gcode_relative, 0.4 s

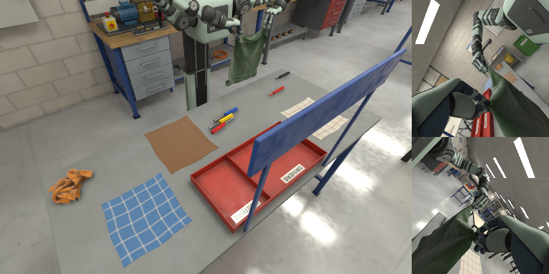R 344 -42 365, 11 40 -91, 25 87 42, 0, tips 13 45 102, 19 50 105, 4 32 102, -11 39 102. L 344 157 367, 11 -41 -91, -23 88 -42, 0, tips 10 -35 104, 18 -40 105, 7 -44 106, -11 -38 102. Base. Camera 1146 -794 770, -57 39 -72, 58 82 -1

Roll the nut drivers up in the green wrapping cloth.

T1 G91 G1 X-0.4 Y0.0 Z0.1 A0.0 B0.0 C0.0 S0.2
T2 G91 G1 X-1.0 Y0.1 Z1.3
